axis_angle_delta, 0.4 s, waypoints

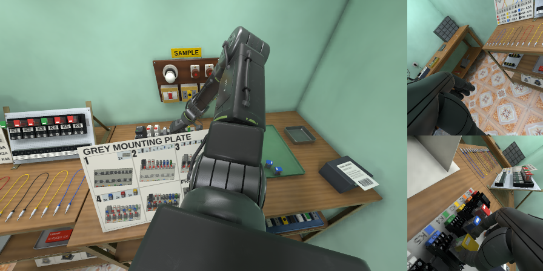R 329 -571 880, 6 -10 -99, 91 42 2, 8, tips 19 25 105, 18 53 106, 6 38 52, -8 36 47, -18 35 43. L 507 257 1161, 0 0 -100, -100 0 0, 81, tips 13 10 103, 18 -89 104, 3 -90 105, -11 -90 102, -24 -88 86. Base. Head -75 43. Camera 74 -81 1406, 19 -71 -68, -97 -26 0

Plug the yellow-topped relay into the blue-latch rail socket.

right position: 0.0 0.0 -0.3; gripper: 0.0; thumb: 0.2 2.1 -0.8; index: -0.2 -2.1 -0.9; middle: 0.0 0.0 0.0; ring: 0.0 0.0 0.0; little: 0.1 -0.1 0.1
left position: 0.0 0.0 0.0; rotation: -1.00 -0.08 0.01 0.1
base: 0.0 0.0 0.0
